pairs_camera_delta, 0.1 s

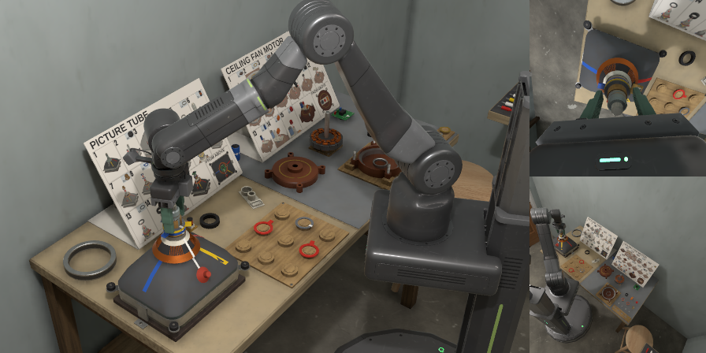R -197 92 1563, 1 82 58, 25 -56 79, 54. Base. Camera 1198, 0 -81 -58

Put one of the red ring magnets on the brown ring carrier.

position x=+2 y=-44 z=-29 rotation rx=+0.0 ry=-1.5 rz=-0.9 | base forward=+0 left=+0 turn_left=+0.0
